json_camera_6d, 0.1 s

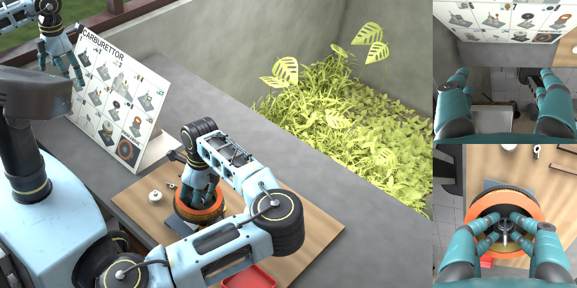R -45 139 1204, -4 72 69, 51 -58 64, 14, tips 19 -14 129, 19 15 130, -19 17 130, -19 -17 130. L -425 -192 1306, -4 73 69, 73 49 -48, 112, tips 19 66 131, 19 -66 131, -19 -66 131, -19 66 131. Base. Camera 1054, 4 -72 -69
{"right": {"position": [-0.045, 0.139, 1.204], "rotation": [-0.860, -0.378, 0.344, 0.509, -0.580, 0.636], "gripper": 0.014, "thumb": [0.019, -0.014, 0.129], "index": [0.019, 0.015, 0.130], "middle": [-0.019, 0.017, 0.130], "ring": [-0.019, -0.017, 0.130]}, "left": {"position": [-0.425, -0.192, 1.306], "rotation": [0.686, -0.479, 0.548, 0.727, 0.495, -0.477], "gripper": 0.112, "thumb": [0.019, 0.066, 0.131], "index": [0.019, -0.066, 0.131], "middle": [-0.019, -0.066, 0.131], "ring": [-0.019, 0.066, 0.131]}, "base": [0.000, 0.000, 0.000]}

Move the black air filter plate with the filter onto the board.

{"right": {"position": [-0.045, 0.134, 1.200], "rotation": [-0.860, -0.378, 0.344, 0.509, -0.580, 0.636], "gripper": 0.000, "thumb": [0.019, -0.007, 0.126], "index": [0.019, -0.001, 0.123], "middle": [-0.019, 0.000, 0.123], "ring": [-0.019, 0.001, 0.122]}, "left": {"position": [-0.426, -0.192, 1.306], "rotation": [0.686, -0.480, 0.547, 0.727, 0.495, -0.476], "gripper": 0.112, "thumb": [0.019, 0.066, 0.131], "index": [0.019, -0.066, 0.131], "middle": [-0.019, -0.066, 0.131], "ring": [-0.019, 0.066, 0.131]}, "base": [0.000, 0.000, 0.000]}
